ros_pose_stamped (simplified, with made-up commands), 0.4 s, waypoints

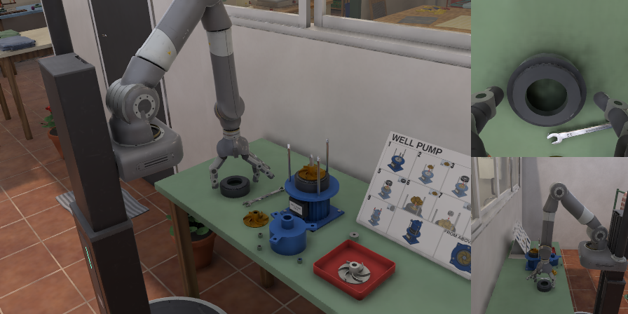R 399 54 42, 0 0 -100, 93 -36 0, 124, tips 0 -75 176, 30 125 157, 0 72 178, -30 124 157. Camera -330 -1245 891, 44 78 -45, 85 -53 -8
pose: {position: {x: 0.3990, y: 0.0539, z: 0.0418}, orientation: {x: -0.824, y: -0.567, z: 0.002, w: 0.000}}
gripper: {position: 0.1242}
thumb: {thumb_x: 0.0000, thumb_y: -0.0751, thumb_z: 0.1756}
index: {index_x: 0.0303, index_y: 0.1246, index_z: 0.1571}
middle: {middle_x: 0.0000, middle_y: 0.0724, middle_z: 0.1785}
ring: {ring_x: -0.0303, ring_y: 0.1243, ring_z: 0.1568}

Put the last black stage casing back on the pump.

pose: {position: {x: 0.3983, y: 0.0546, z: 0.0327}, orientation: {x: -0.824, y: -0.567, z: 0.000, w: 0.000}}
gripper: {position: 0.1247}
thumb: {thumb_x: 0.0000, thumb_y: -0.0750, thumb_z: 0.1757}
index: {index_x: 0.0303, index_y: 0.1241, index_z: 0.1578}
middle: {middle_x: 0.0000, middle_y: 0.0733, middle_z: 0.1783}
ring: {ring_x: -0.0303, ring_y: 0.1241, ring_z: 0.1570}
